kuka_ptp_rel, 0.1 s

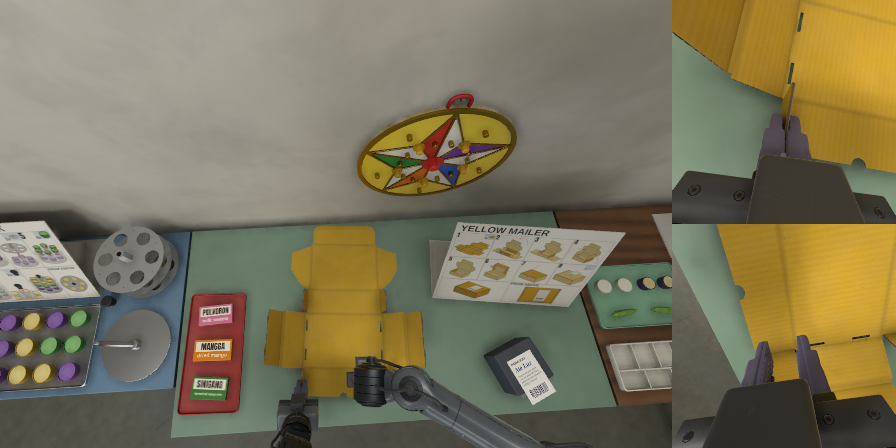R joints -7 27 -59 102 -26 -74 -3, 154 -71 120, 0 -1 -100, 100 1 0, 28. L joints -30 15 -59 83 50 -22 24, 124 91 67, 54 1 -84, 1 -100 0, 6. Torso joints 704. Base. Head 0 69. Camera 216 0 1032, 36 0 -93, 0 -100 0

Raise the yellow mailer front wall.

L: PTP_REL {A1 0.57, A2 0.25, A3 1.60, A4 2.40, A5 -2.66, A6 -6.07, A7 -0.77}
L: GRIP(1.7)
